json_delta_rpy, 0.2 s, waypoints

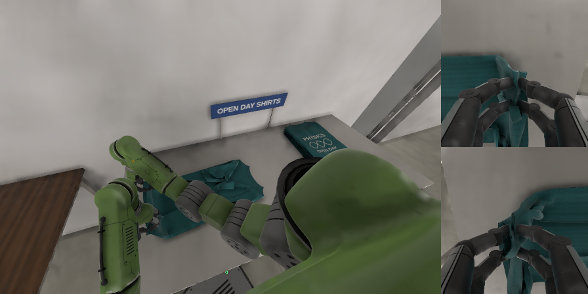R 585 40 916, 1 5 -100, -25 -97 -5, 2, tips 18 -10 144, 18 9 143, -18 7 143, -18 -8 143. L 410 81 915, 0 0 -100, 25 97 0, 1, tips 18 10 144, 18 -7 143, -18 -8 144, -18 9 143. Base. Head -34 46. Camera 100 -45 1545, 57 -39 -72, -57 -82 0

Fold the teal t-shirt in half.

{"right": {"position": {"x": 0.4, "y": 1.9, "z": -0.2}, "grip": 0.00, "thumb": {"thumb_x": 0.1, "thumb_y": 27.7, "thumb_z": -17.0}, "index": {"index_x": 0.0, "index_y": -37.1, "index_z": -26.0}, "middle": {"middle_x": 0.0, "middle_y": -37.0, "middle_z": -27.0}, "ring": {"ring_x": 0.0, "ring_y": 37.8, "ring_z": -27.0}}, "left": {"position": {"x": 0.2, "y": 2.0, "z": -0.3}, "grip": 0.00, "thumb": {"thumb_x": 0.0, "thumb_y": -28.2, "thumb_z": -17.3}, "index": {"index_x": 0.0, "index_y": 37.2, "index_z": -27.3}, "middle": {"middle_x": 0.0, "middle_y": 39.0, "middle_z": -28.1}, "ring": {"ring_x": 0.0, "ring_y": -38.9, "ring_z": -28.1}}, "base": {"forward": -2.5, "left": -11.3, "turn_left": 0.0}, "head": {"pan": 0.3, "tilt": 0.6}}
